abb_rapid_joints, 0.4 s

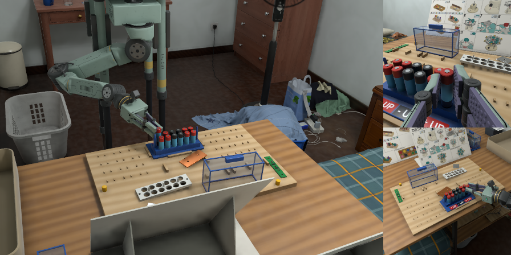R joints 108 69 -101 142 -134 23 22, 688 -53 99, 89 42 -20, 43 -90 0, 17. Torso joints 594. Base. Camera 1818 -359 833, -79 31 -53, 34 94 4
MoveAbsJ [108.0,69.0,-100.7,141.9,-133.7,23.1,22.4], vmax, fine, tool0;
g_MoveTo 17.2;
Set_torso [594.1];
Set_base [0.0,0.0,0.0];

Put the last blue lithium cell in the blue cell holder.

MoveAbsJ [108.4,68.0,-102.6,141.3,-134.7,22.4,21.2], vmax, fine, tool0;
g_MoveTo 12.4;
